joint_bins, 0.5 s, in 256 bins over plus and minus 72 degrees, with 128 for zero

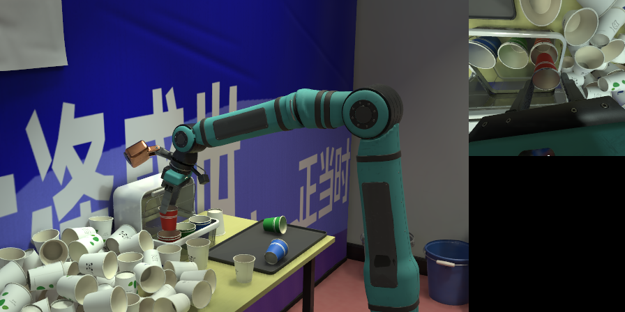R joints 8 3 105 6 53 -18, 746 -72 896, 34 4 -94, -12 99 0, 55. Camera -174 1451 1462, 41 -88 -23, -91 -42 0

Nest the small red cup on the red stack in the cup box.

128 129 131 128 124 127 126
